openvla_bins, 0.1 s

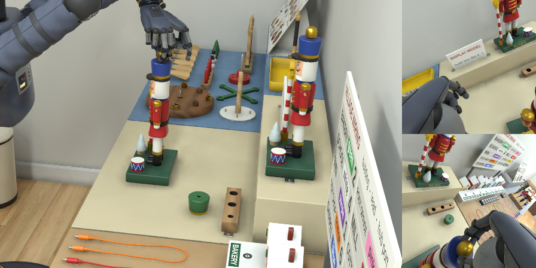R -108 -217 1840, -4 90 43, 44 40 -80, 21, tips 15 25 124, 24 61 126, 6 61 125, -10 43 56, -22 42 51. L -81 -234 1997, -6 98 19, -100 -6 -1, 47, tips 15 -4 124, 15 -89 125, 6 -43 74, -10 -40 66, -22 -39 60. Base. Camera 953, 5 -90 -42

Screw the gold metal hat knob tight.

128 128 128 128 128 128 15 127 126 128 128 130 128 128 129 128 128 128 128 128 128 128 128 128 128 128 128 128 125 128 128 128 128 128 128 128 128 128 128 128 128 128 128 128 128 128 128
